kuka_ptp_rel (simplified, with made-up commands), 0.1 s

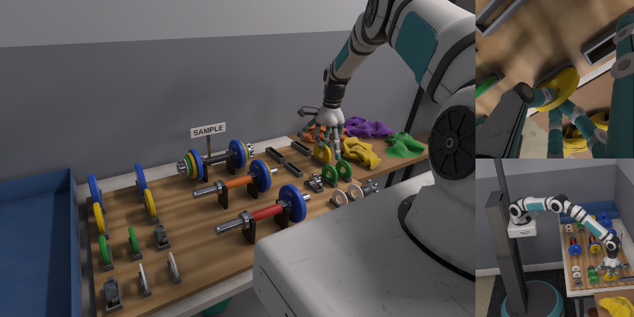R joints 33 68 56 0 56 56, 644 -385 100, 0 0 -100, 1 -100 0, 8, tips 0 -12 146, 101 -33 139, 6 10 146, -6 10 146, -100 -32 140. Torso joints 777. Base. Camera -9 324 561, 76 -41 -50, -46 -89 1

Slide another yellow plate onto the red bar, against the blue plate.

GRIP(14.6)
SET_index({index_x 1.7, index_y -0.9, index_z -0.6})
SET_middle({middle_x 1.9, middle_y -0.4, middle_z 0.6})
SET_little({little_x 1.2, little_y 0.4, little_z 0.9})
